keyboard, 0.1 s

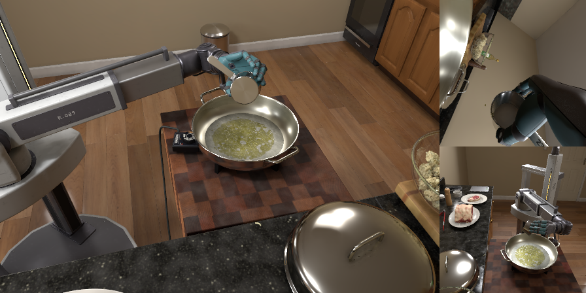R 71 507 769, 0 3 -100, 90 -43 -1, 72, tips 15 2 123, 21 91 122, 4 88 123, -12 84 120, -28 84 106. Camera 737, 0 69 73, 100 0 0

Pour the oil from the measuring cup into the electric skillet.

> x15
